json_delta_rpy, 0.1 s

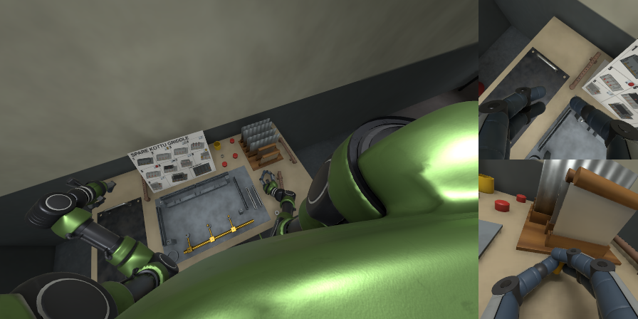R 419 -351 39, 94 -22 -25, -10 -91 41, 0, tips 0 -8 144, 12 0 143, -12 12 147. L 482 413 356, 32 30 -90, 57 -82 -7, 30, tips 0 24 146, 12 -23 147, -12 -23 147. Base. Camera 92 -25 1003, 44 -19 -88, -39 -92 0

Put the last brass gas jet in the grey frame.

{"right": {"position": {"x": -0.1, "y": 0.2, "z": -2.3}}}
